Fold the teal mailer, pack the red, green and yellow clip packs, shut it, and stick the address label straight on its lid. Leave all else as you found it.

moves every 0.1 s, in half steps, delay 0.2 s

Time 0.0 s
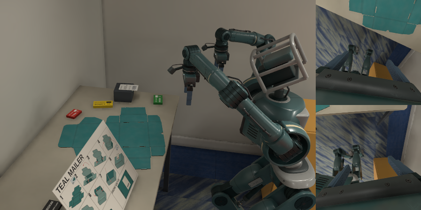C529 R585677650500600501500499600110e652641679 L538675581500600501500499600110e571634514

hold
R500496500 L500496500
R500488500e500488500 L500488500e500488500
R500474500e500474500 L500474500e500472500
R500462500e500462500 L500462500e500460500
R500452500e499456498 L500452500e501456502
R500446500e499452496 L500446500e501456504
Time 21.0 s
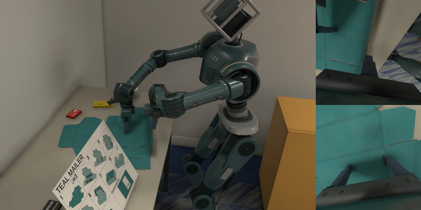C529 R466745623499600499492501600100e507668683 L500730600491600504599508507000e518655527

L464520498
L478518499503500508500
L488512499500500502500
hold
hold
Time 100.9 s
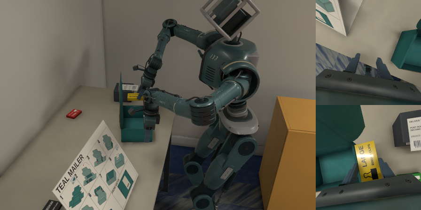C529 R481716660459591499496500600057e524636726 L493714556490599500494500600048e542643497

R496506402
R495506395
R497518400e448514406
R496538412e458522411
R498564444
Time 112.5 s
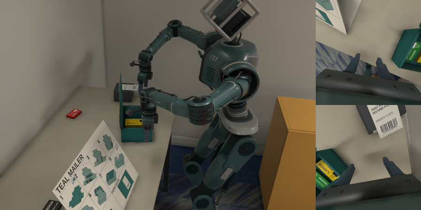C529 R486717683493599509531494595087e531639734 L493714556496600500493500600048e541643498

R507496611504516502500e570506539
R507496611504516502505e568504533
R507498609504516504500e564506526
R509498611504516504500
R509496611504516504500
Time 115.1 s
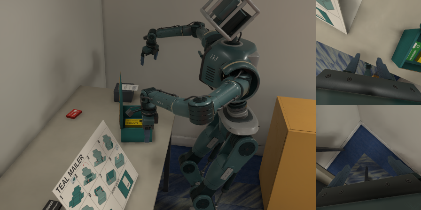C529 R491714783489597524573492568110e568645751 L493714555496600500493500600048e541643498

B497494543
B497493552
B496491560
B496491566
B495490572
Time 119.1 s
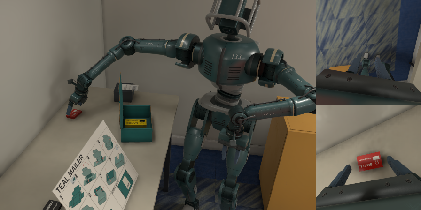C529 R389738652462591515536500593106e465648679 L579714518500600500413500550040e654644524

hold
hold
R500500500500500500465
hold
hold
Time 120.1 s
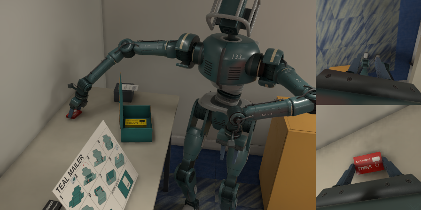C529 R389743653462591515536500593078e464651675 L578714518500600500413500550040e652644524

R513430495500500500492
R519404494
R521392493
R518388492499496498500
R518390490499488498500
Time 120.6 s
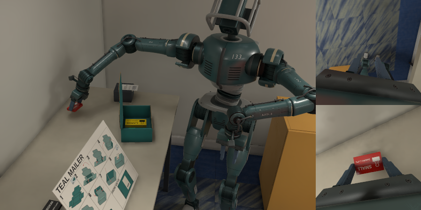C529 R392728652462591515536500593078e467647683 L578714518500600500413500550040e652644524

R525396475500480500500
R535406456500476500500
R542414440502476499500e507504508
R548416435501474497500e502504499
R548418433499474498500
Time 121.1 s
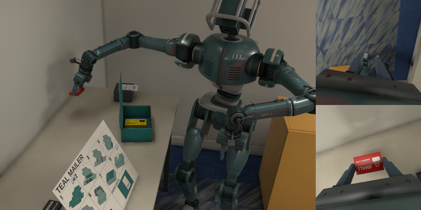C529 R399701645460591509522501597078e472645694 L578714518500600500413500550040e652644524

R549418432500474500500
R550422434502476499500
R551422431502474499500
R554434427499474498500
R559450420499474498500
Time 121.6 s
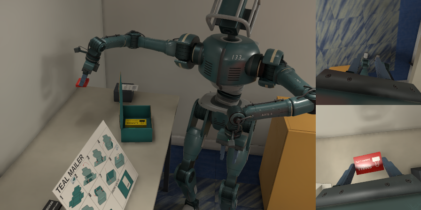C529 R412679628459591500500500600078e471645692 L578714518500600500413500550040e652644524

R564472412500474500500e485482460
R568490408500474500500e486480458
R570500407500476500500e487476455
R568500408500476500500
R568498408500476500500
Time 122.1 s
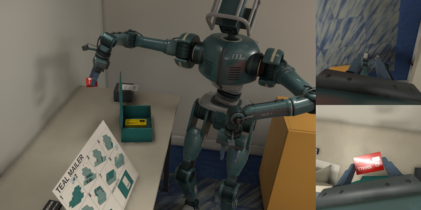C529 R428670606460591491477500597078e467641683 L578714518500600500413500550040e652644524

R569502410499476498500
R562502418499478498500
R550500434499480498500
R531498460
R510498485498496501500
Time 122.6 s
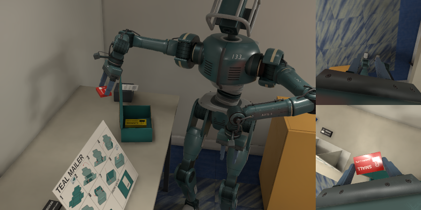C529 R445671584463591483457500590078e463636668 L578714518500600500413500550040e652644524

hold
hold
hold
L500500500
B500500498
B501501491
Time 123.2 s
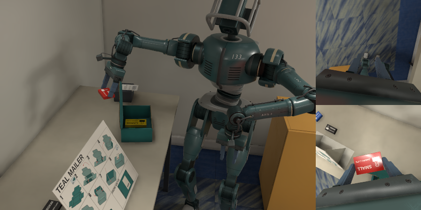C529 R447670580464591481454500589078e462635664 L578714518500600500413500550040e652644524

B502503481
B503504471
B503505461
B504506452
B505508444
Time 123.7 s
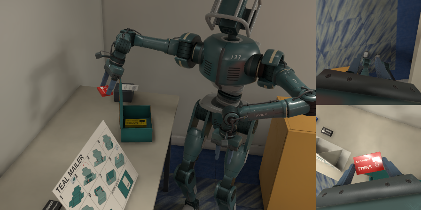C529 R445670588462591483460500592078e464635669 L571714518500600500416500555040e647644520

B506509437
B506509431
B506510425
B507510420
B508511417
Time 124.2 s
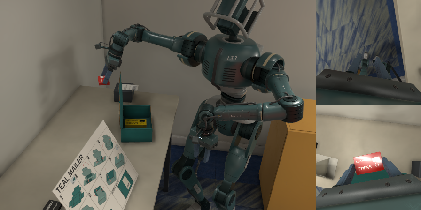C529 R440670618460591492481500598078e476635692 L548714522500600500431500572040e623644507

B508511415
B507511415
B507511417
B507511418
B508510421
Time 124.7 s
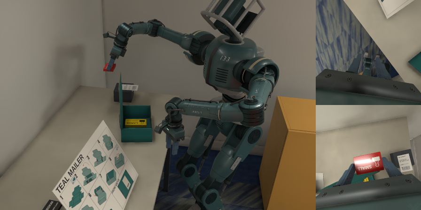C529 R443670659459591504511500599078e499635718 L518714535500600500455500589040e586644499

B507510426
B506509433
B505508439
B505507446
B504506455
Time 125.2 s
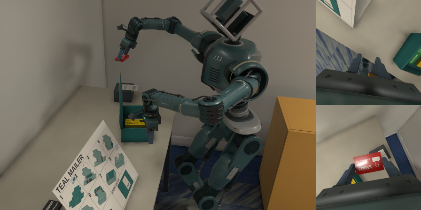C529 R457670693462591515537500593078e527635736 L495714554500600500481500598040e550644501

B503505463
B502504473
B501502484
hold
hold
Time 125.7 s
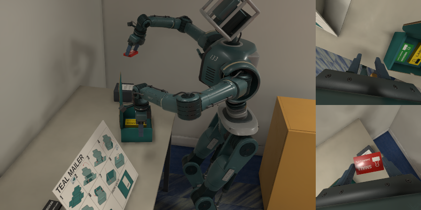C529 R467670709464591520550500587078e545635742 L486714566500600500494500600040e531644506

hold
hold
hold
R505518480500494500500
R511538459500486500500
R516556439500480500500
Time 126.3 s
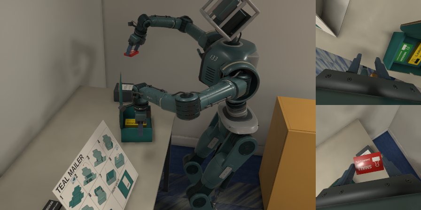C529 R467670710464591520550500587078e546635742 L486714566500600500495500600040e530644507

R517562429500478500500
R519568423500476500500
R519570423500474500500
R519570425500474500500
R519568423500476500500e469508482
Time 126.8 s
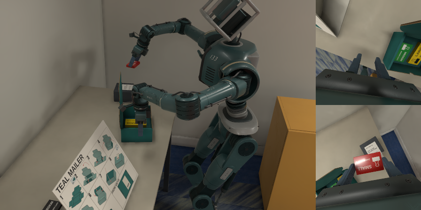C529 R471684694461591514535500594078e543638741 L486714566500600500495500600040e530644507

R519568423500476500500
R519568423500474500500
R521568423500474498500
R521568425500476498500
R517560435500480500500
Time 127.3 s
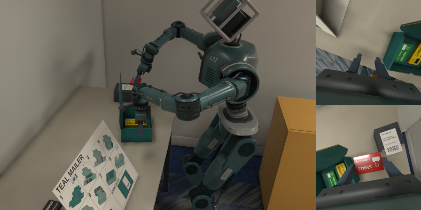C529 R476702674459591506513500599078e535642736 L486714566500600500495500600040e530644507

R512546443498484500500
R506528440498490500500
R501514430
R496506416e443506432
R494506407e440506418
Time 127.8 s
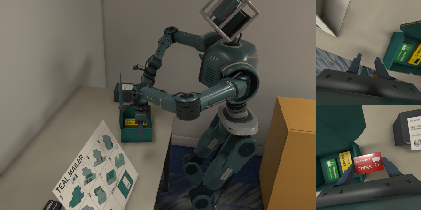C529 R480716657460592499496500600078e525648728 L486714566500600500495500600040e530644507

R494514407e446512414
R498530416
R498552444
R500574474
R498572494500498502500
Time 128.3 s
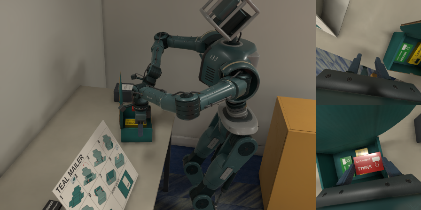C529 R479720635460592499496500600078e511651708 L486714566500600500495500600040e530644507

R500558500e501526490
R500544500
R500536500500500500512
R500522502
hold
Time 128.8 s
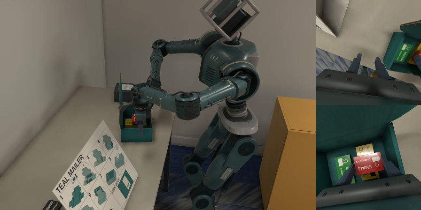C529 R479736631459591498496500600078e510660702 L486714566500600500495500600040e530644507

hold
hold
hold
R504464500501500490500 L492496503520500501487
R508428501500500478500 L483492507540500503473
R514406503500500472500 L479490507550500503500
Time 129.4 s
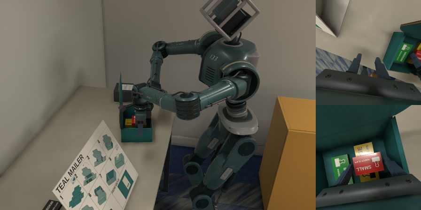C529 R479738631459591498496500600090e510662702 L486714566500600500495500600040e530644507

R520414507502500474484e497446512 L479490509552500502474
R527442522500500494500 L475490508552500502500
R534472532501500516471 L470492504548500503500
R541494543500500528500 L454494501530500504500
R541498545500500530474 L432498499512500501500
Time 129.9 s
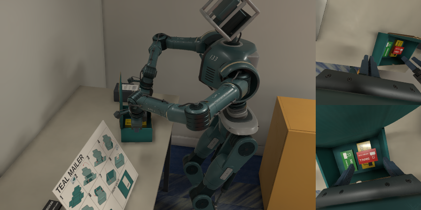C529 R483720634474597499496500600079e510650707 L481712568499591541495459591000e539651499

R541502547498500530500 L414500498e447504548
R541504545500500530483 L408504500500500500500e442502558
R531512538500500526500 L424504523
R512522527499500518494 L450504553
R491538517499500510500 L475504570
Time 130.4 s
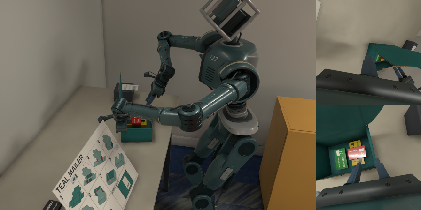C529 R494719645450587498496500600036e518652719 L463712568498585553496447585000e531654506

R472548506500500504488 L491502572
R464554500e493516485 L499502546
R468548498500500500479
R480528499 L500500500
hold
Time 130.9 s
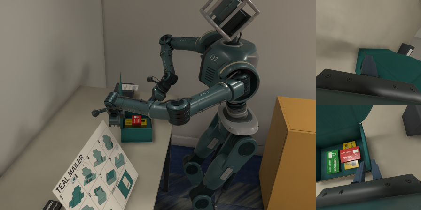C529 R491729649443582497496500600018e520658721 L456712582498585553496447585000e523656518

hold
R498510502 L502502498
R498522504 L524500494
R500532504 L549500489498500500500e527486458
R500534504 L560502498496500506500
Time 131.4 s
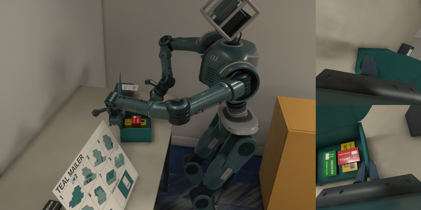C529 R489731648442582497496500600009e519659720 L456712582497585553496447585000e523656517

L559504512493500514500
R500534506 L552504532492500522500
L543500545492500532500
L528500554489500537500
L516500557483498539500
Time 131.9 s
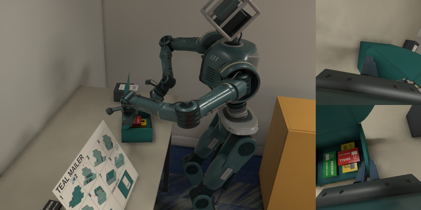C529 R489731648441580496494501600009e520659720 L470713583488587548500451587000e531652507

L500500562477494541500
L486500563473490540500
L468500558470486534500
L454500549470484524500
L445500534477486514500
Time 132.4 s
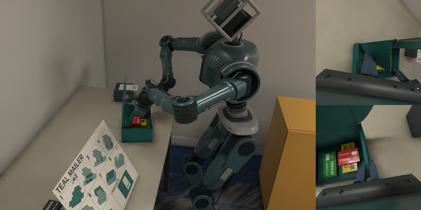C529 R489731648441580496494501600009e520659720 L473712596456584531510470595000e526650512

L448500522485490509500
L465502510
L484502505498498502500
hold
hold
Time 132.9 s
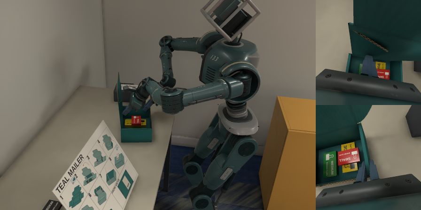C529 R489731648440580496495501600009e520660720 L463712604443581512503488599000e517650528

hold
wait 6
L492504501e498492504
L490506501
hold
hold
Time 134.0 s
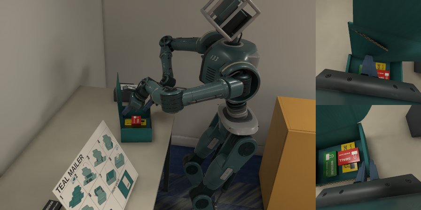C529 R489731648440580496495501600009e520660720 L463712604442581511503488599000e517650528

hold
L525502490510508495500
L558504480517512491500
L582508472511508491500
L592512474498500494500e523500461
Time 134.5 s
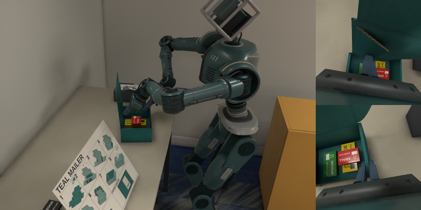C529 R489731648440580496495501600009e520659720 L466712603444581517506484599000e518650526

L586512478490494497500
R502532506502502494510 L576514479488492499517
R500526506502502494506 L562518480486490501500
R498506500500502496514 L551520482486490503531
R500484498 L549518483484490505500
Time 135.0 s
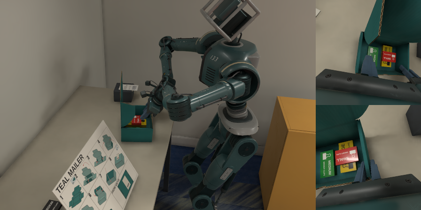C529 R489735649442582497495500600018e520660720 L488715596446583513503487599000e523651516

R506476498 L545522483484490503536
R520458501 L523530488488492503500e489512521
R536440506500500498495 L503540490494494502525
R529434520491498487500e533452546 L484544495
R508442533482494477487e559438572 L474548498498500500496
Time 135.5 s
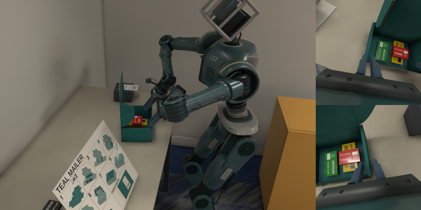C529 R491728649443582497496500600028e520658721 L497721592443582498496499600017e521655521

R479458543472490466500e579444578 L470544500
R461474545467490460500 L472540500
R447478546465490459486 L480530499500500500482
R447478546465490459500e542502527 L490516499
R447478546463488459500e519520511
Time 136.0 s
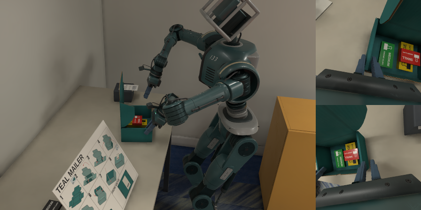C529 R489716658467591477492522597010e535646736 L491732592443582497495501600014e521660523

R439484544465488459500e490522493 L498514498
R421484537468488466500 L500526496
R404490521478492476500 L500530496
R395500505
R403506477
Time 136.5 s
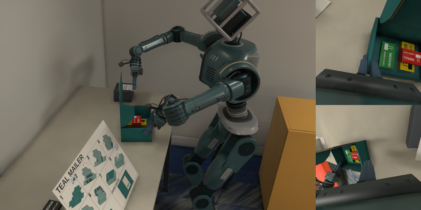C529 R471711670500586449496551586000e536649737 L490732592442581497495500600009e521661523

R425508455
R457508433e452498447
R485506421
R518504447
R543504489
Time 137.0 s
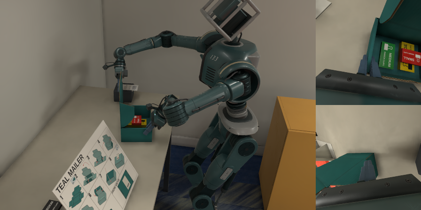C529 R453712660503585447496553585000e519652721 L490732592441581497495501600009e521661523

R555504510504502506500
R560504500507500513500
R556504480509500521500
R549502465506500530500
R535502454507500537500
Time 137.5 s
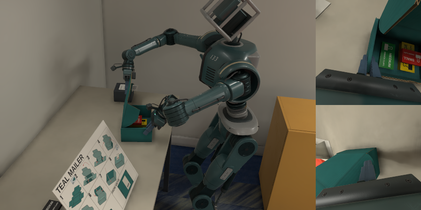C529 R466712656496587450493550587000e524650727 L490732592441581498497500600009e521661523

R524502448513502541500
R508502440519506543500
R496502438523508544500
R478502438526512536500
R462502445528516528500
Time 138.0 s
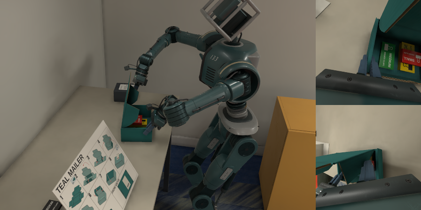C529 R472712644463585461481534592000e528648730 L490732592441581498496500600009e521661522

R451500458525516520500e441500424
R450500470517512511500e456494437
R463500485508506505500
hold
R492502499
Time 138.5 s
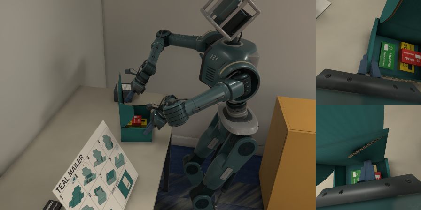C529 R463712634444581483488512599000e514648714 L490732592441580497495500600009e521661523

hold
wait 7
R494504500
R492506499
hold
hold
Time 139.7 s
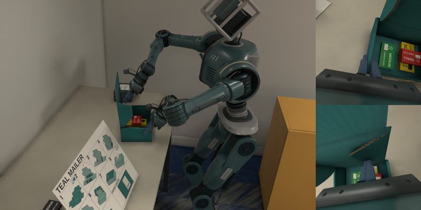C529 R462712633444581484488512599000e513648712 L490732592441580497496500600009e521661523

hold
R525502516490492495500
R556500534485484487500
R572492557501470480500
R568480567526458478500e544450553 L502530496500498494510e502512504
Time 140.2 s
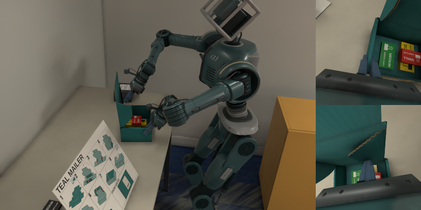C529 R466712635447582478485516598000e514649714 L490732592441580497496500600009e521661523

R552472564536450478500 L500524496502498494505e502508500
R534466552532450478521 L498504500502500498514e500498498
R517460543527446482500 L500482502
R504458532523444484535 L504478502
R494458528523442484500 L518464499
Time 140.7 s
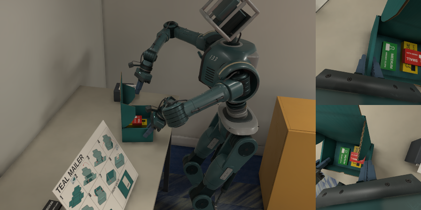C529 R479705650470594481451502587005e525639728 L490735592443582497495500600021e521662523

R490456525521442483531 L534446496
R490456525521442485500 L541438493498508498500
R490456523521442485528 L535446488496520496513e510454469
R487458519521442485500 L521462481495544490500e528442446
R481458511521444487516 L508480476491568485521e545436425
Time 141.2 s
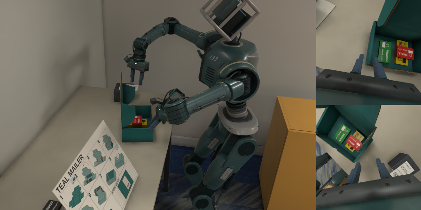C529 R477694658491599490414497551050e524633726 L497723591443582499499501600028e522657520

R466450496513448493500e473472456 L496490476491582481500e551436429
R449442480506454498495e486480473 L488494477491584483513e546438447
R449448460502464500500e468476444 L477494482495580490500e534444470
R458462445500472500500 L475498488498574494500e519450487
R471474432500482500489 L470500492500568496515
